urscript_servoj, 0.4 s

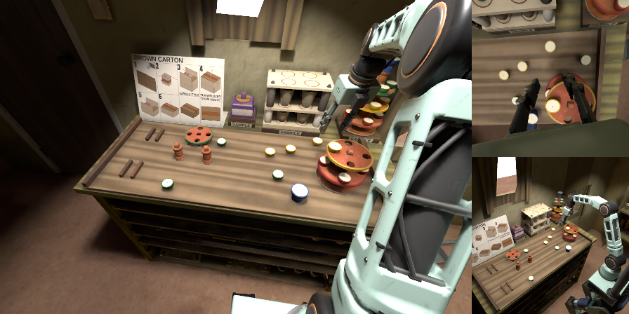R joints 10 27 -2 82 5 61 -25, 604 -105 185, 18 3 -98, 18 -98 1, 56. Torso joints 267. Base. Head 8 45. Camera 1 146 606, 70 10 -71, 14 -99 0
servoj([0.1832, 0.4751, -0.0395, 1.4397, 0.0940, 1.0598, -0.4371])
rq_move(152)
set_torso([0.267])
set_base([0.000, 0.000, 0.0000])
set_head([0.1364, 0.7862])

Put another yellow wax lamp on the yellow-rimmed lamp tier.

servoj([0.1029, 0.6937, -0.1072, 1.2377, 0.1002, 0.9731, -0.1249])
set_head([0.1375, 0.7877])
